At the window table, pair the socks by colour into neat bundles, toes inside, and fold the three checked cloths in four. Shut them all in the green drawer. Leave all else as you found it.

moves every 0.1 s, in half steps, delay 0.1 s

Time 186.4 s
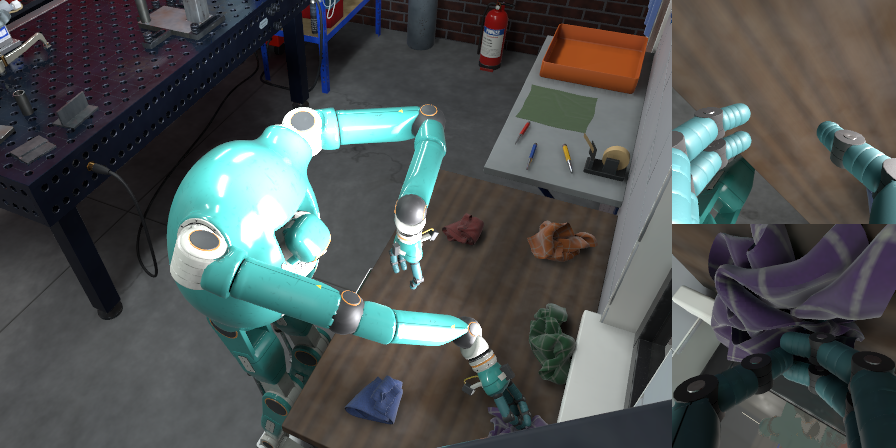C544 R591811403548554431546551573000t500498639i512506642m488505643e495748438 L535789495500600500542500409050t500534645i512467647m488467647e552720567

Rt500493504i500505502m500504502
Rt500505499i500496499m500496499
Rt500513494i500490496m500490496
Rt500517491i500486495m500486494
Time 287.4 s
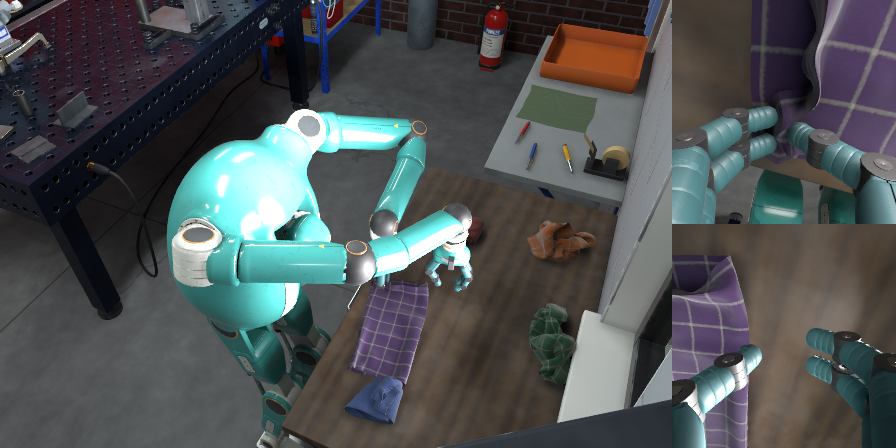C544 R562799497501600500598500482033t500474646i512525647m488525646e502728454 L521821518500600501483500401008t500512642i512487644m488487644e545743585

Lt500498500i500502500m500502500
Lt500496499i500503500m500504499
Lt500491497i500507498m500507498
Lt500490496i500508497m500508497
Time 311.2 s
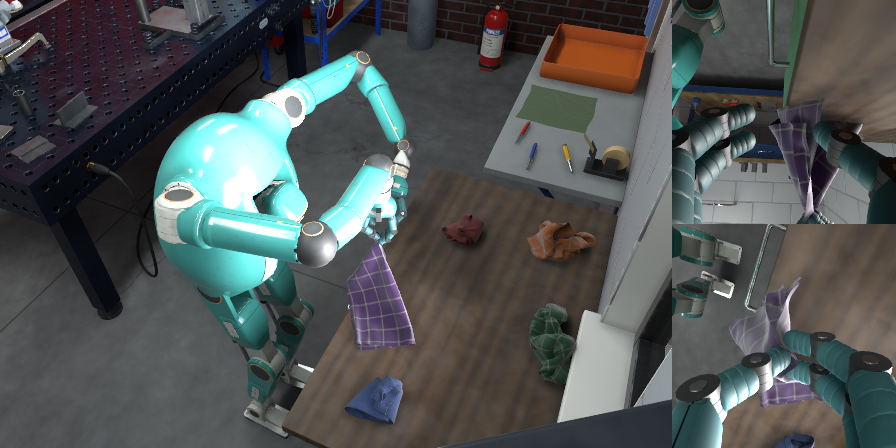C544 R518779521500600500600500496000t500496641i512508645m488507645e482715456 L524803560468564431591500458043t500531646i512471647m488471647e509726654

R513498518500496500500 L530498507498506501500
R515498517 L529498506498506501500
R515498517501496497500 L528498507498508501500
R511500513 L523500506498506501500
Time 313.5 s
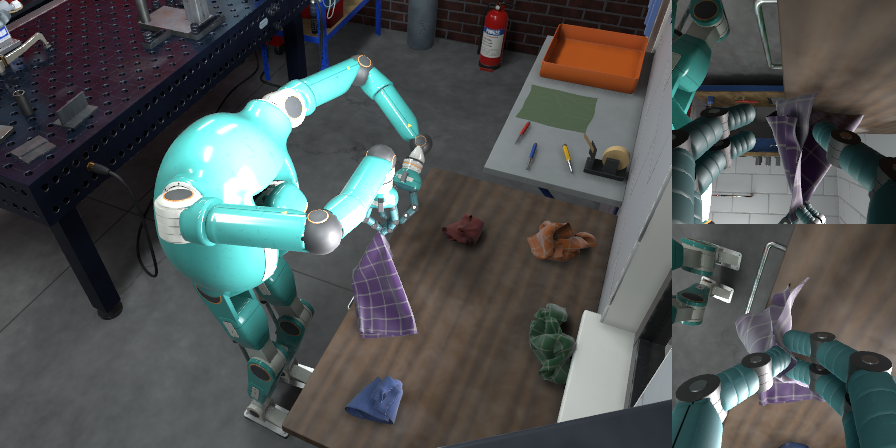C544 R519778530500600500600500496000t500496641i512507645m488507645e484714464 L531802566463562431587498451043t500531646i512471647m488471647e509728653

R469500519500508500500 L483498528496498497500
R471500519500508500500 L482496527498498496500
R477504516500506500500 L481498525497498495500
R484510512501506502500 L479498521496496493500
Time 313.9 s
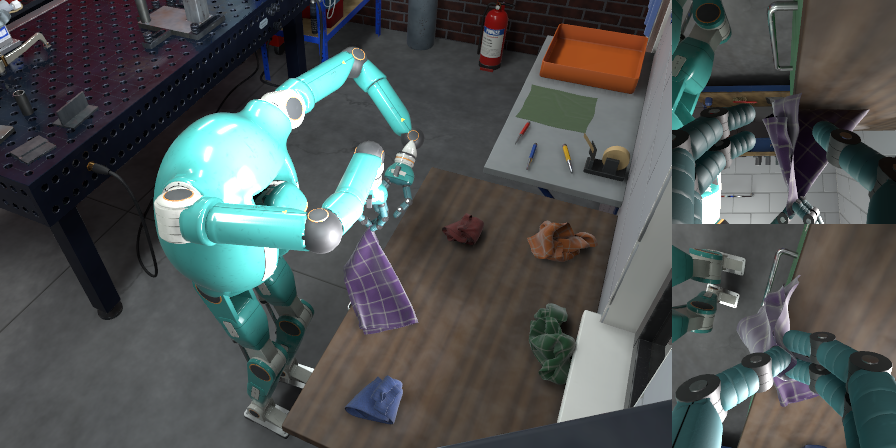C544 R512778533500600500599500490000t500496641i512508645m488507645e484714464 L527801572465562429588495452043t500531646i512471647m488471647e504723657

R492520511501506502500 L478500519496496493500
R501526511500506500500 L479500517496496491500
R506530508500506500500 L478500515496494491500
R506530508500506500500 L478500513496494491500
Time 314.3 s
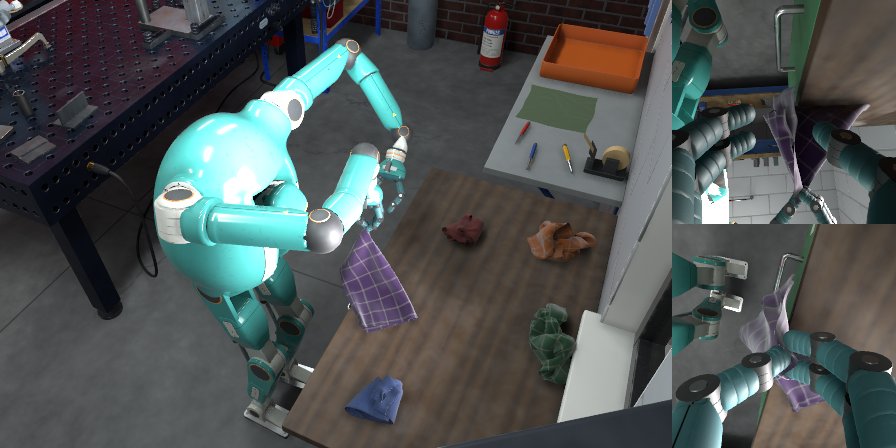C544 R510782536500600500599500486000t500496641i512508645m488507645e485716466 L523801576471562427589488455043t500531646i512471647m488471647e500718660

R506528508500504500500 L478500513496496491500
R508528507500504500500 L478500515497496490500
R515528504500504500500 L483500511498496492500
R522528500 L489500505
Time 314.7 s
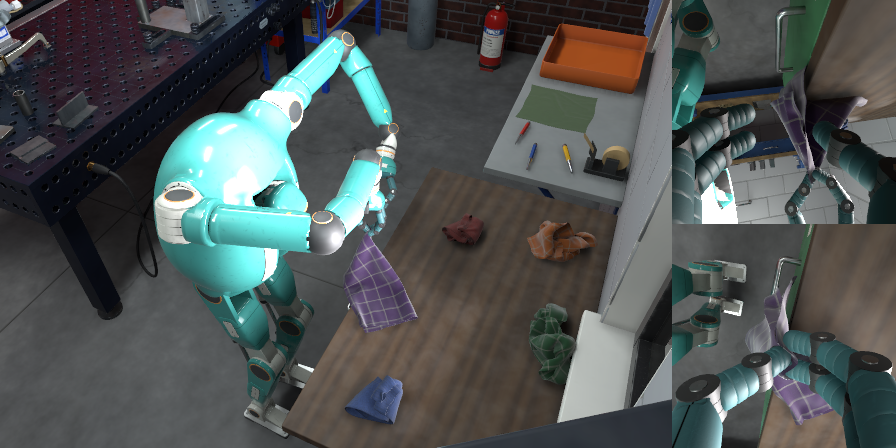C544 R512788538500600500598500482000t500496641i512508645m488507645e485720469 L518801579478562424589481459043t500531646i512471647m488471647e496711662

R526526498499502498500 L493502504499498498500
R527526496 L495500503498498496500
R527526496502502499500e503510510 L495500503498498496500
R528526498 L495500503501498497500
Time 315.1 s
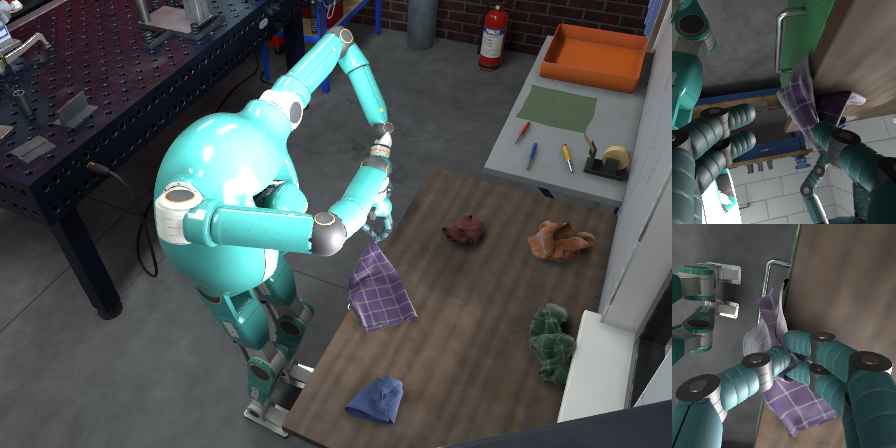C544 R517794538500600499598500480000t500496641i512508645m488507645e486723471 L516801580482561423589478461043t500531646i512471647m488471647e495709662

R530526497500502500500 L495500503501498497500
R528528498 L495500503498498496500
R528526498 L495500503
R528526498499502498500 L495500503499500498500
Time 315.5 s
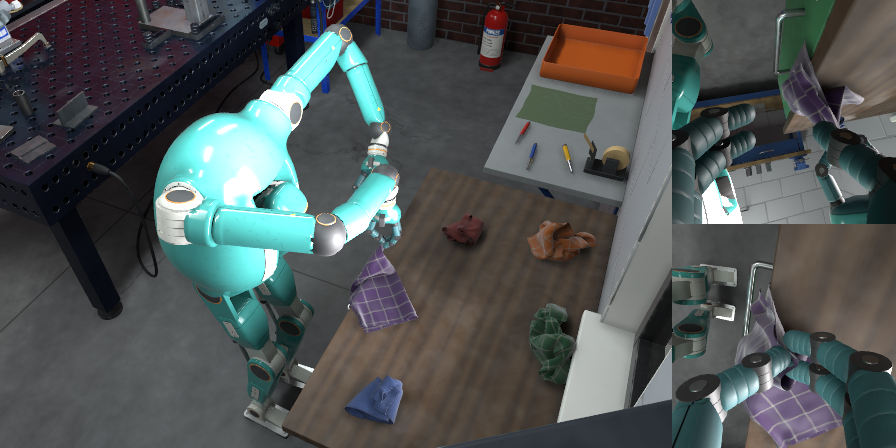C544 R523800537500600500598500479000t500496641i512508645m488507645e486727474 L515801581484562423589475462043t500531646i512471647m488471647e494707662

R527526496 L495500503500498496500
R528526493 L495500503
R528522493502500499500 L496500502499498498500
R528522493 L498500501498498496500
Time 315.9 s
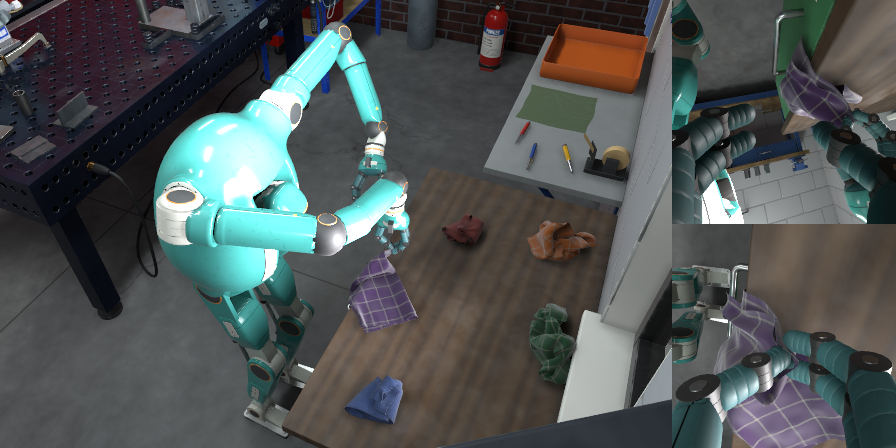C544 R529806536500600499598500478000t500496641i512508645m488507645e486730478 L514801581487562423589473463043t500531646i512471647m488471647e493706662

R526522494 L498500501
R525522492 L498500501501500497500
R525520492 L498500501501498497500
R525520492 L498500501498498496500
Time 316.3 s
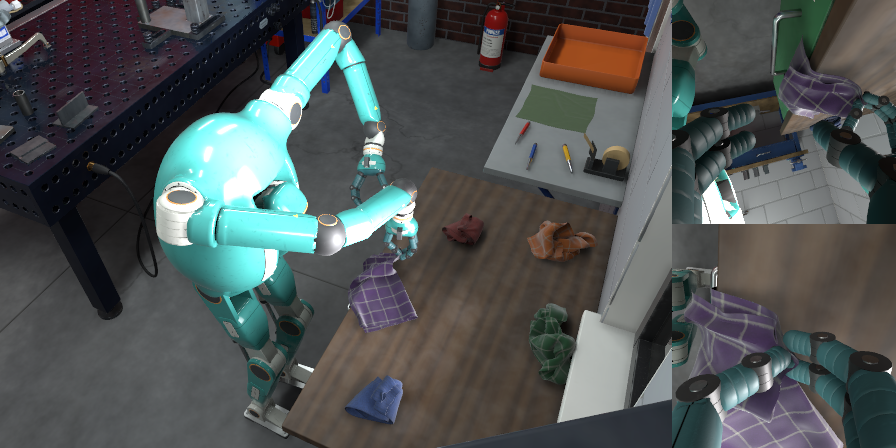C544 R535811535500600500598500478000t500496641i512508645m488507645e486734481 L514801581488562422589471464043t500531646i512471647m488471647e493705662

R527522491 L498500501498498496500
R525522492 L498500501
R525520492 L498500501501498497500
R525520492 L498500501500498496500
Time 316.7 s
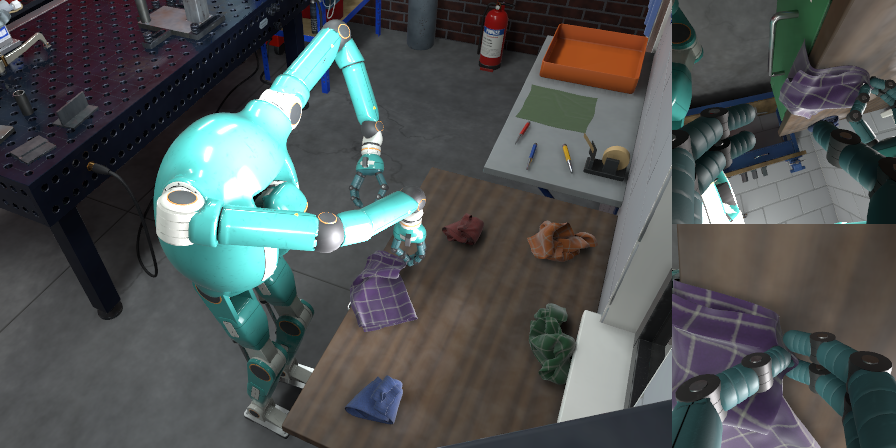C544 R541815533500600500598500478000t500496641i512508645m488507645e485737487 L513801582491562422588469465043t500531646i512471647m488471647e493704662

R522516494 L498500501
R516512497 L498500501
R508506498
hold
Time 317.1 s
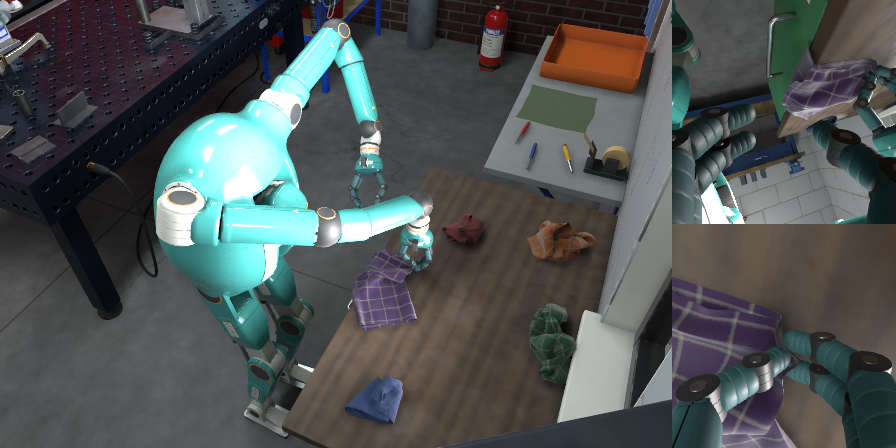C544 R545819531500600500598500478000t500496641i512508645m488507645e484740494 L513801582493562422588467466043t500531646i512471647m488471647e493703662

hold
hold
hold
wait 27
R500504500
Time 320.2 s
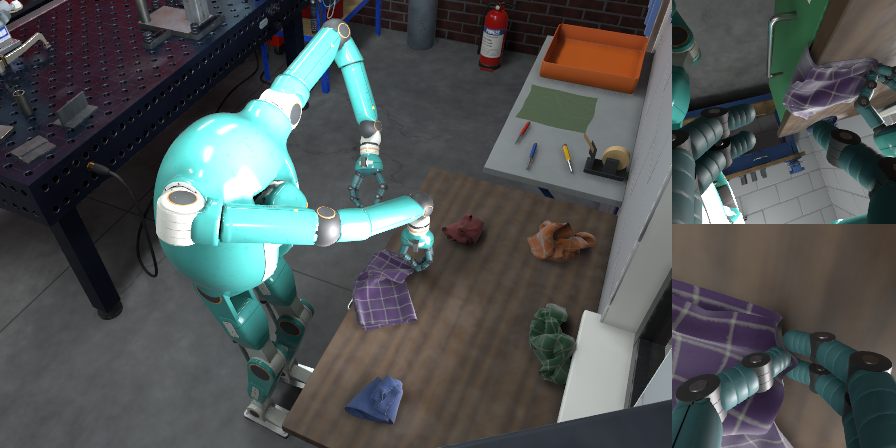C544 R546819531500600500598500478000t500496641i512508645m488507645e484740494 L513801582493562422588467466043t500531646i512471647m488471647e493703662

R500508500498502501500
R500508500
R500506500
R499504498
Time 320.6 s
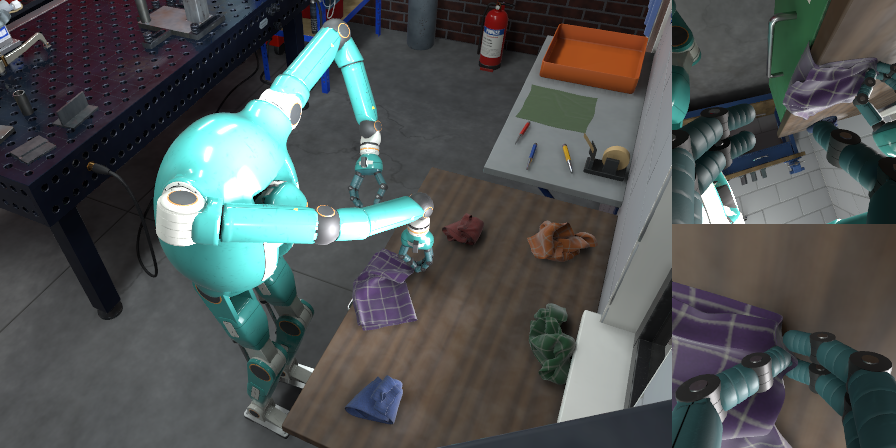C544 R546820531500600499597500477000t500496641i512508645m488507645e483741496 L513801582493562422588467466043t500531646i512471647m488471647e493703662

hold
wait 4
Rt500512494i500486494m500488495
R498500501t500510495i500488495m500490496
R496500502t500506497i500492496m500493497
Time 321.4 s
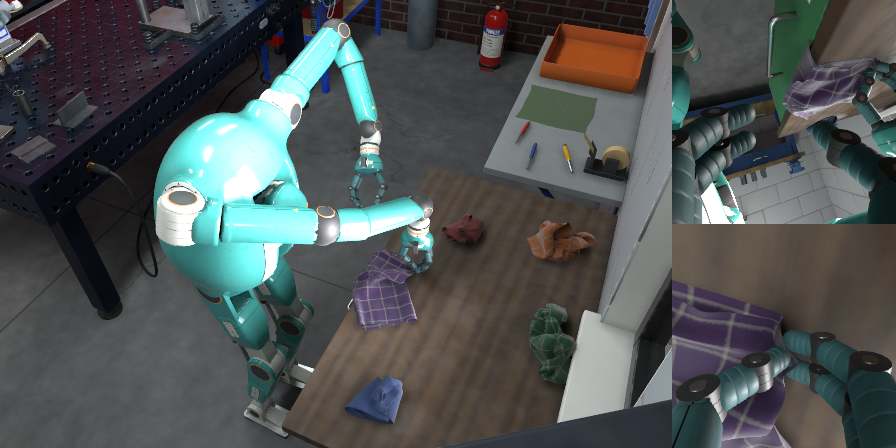C544 R545821531500600499597500477000t500496641i512508645m488507645e483741496 L513801582493562422588467466043t500531646i512471647m488471647e493703662

R496502500t500497502i500500499m500501500
R496500500t500490503i500505501m500506501
R496500502t500488504i500507502m500508502
R496500502t500488503i500508502m500508502
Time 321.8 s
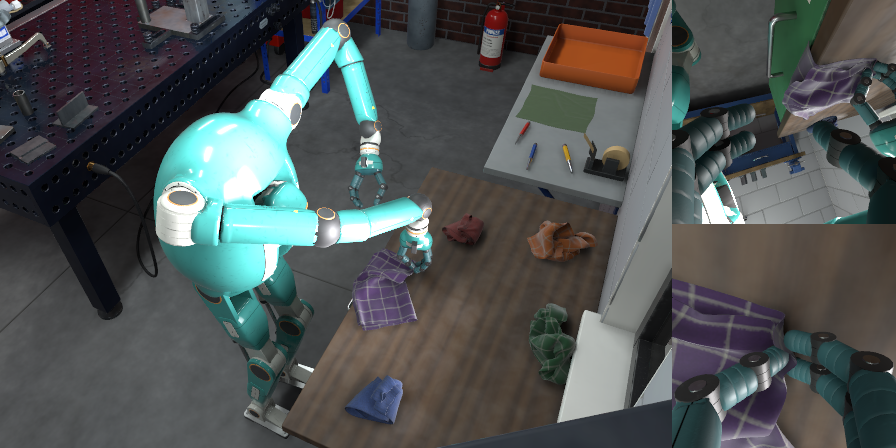C544 R545821531500600499597500477000t500493643i512508645m488509645e483741494 L513801582493562422588467466043t500531646i512471647m488471647e493703662

R496500502m500506501
R496500500t500493501i500504500
R496502500t500493501i500504500m500503500
R496502500t500494501m500503500
